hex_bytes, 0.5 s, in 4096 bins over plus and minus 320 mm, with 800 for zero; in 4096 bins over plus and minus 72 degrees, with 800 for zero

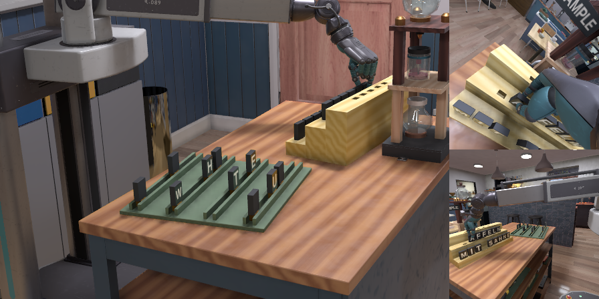R 362 536 2036, -2 100 2, 80 3 -60, 0, tips 15 36 122, 15 66 123, 7 32 70, -8 29 65, -17 31 57. Camera 664, -2 33 94, 100 5 0

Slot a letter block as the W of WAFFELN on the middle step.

7F88077C47FF7FF807E707FF7DE8018037FD8037FD81083D7F980683C7FA805834
